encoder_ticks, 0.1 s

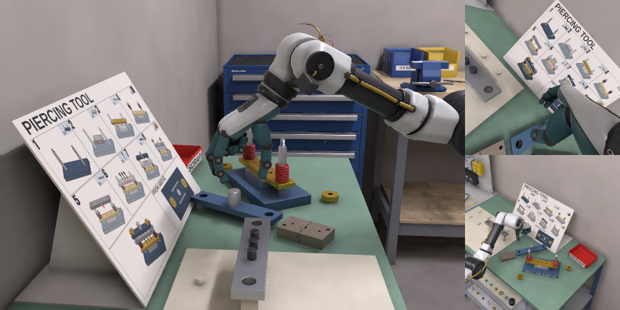R joints 68 22 54 9 -81 1, 679 -460 975, -1 -2 -100, 96 -28 -1, 53, tips 15 12 125, 23 81 125, 6 81 126, -10 40 66, -21 39 60. Torso joints 284. Base. Camera 1011 234 1263, -39 -87 -31, -91 42 -2
2816,2295,2661,2149,1125,2062,53,15,12,125,23,81,125,6,81,126,-10,40,66,-21,39,60,284,0,0,2048

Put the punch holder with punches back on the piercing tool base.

2823,2221,2652,2056,1130,2146,53,15,12,125,23,82,125,6,81,126,-10,40,66,-21,39,59,284,0,0,2048
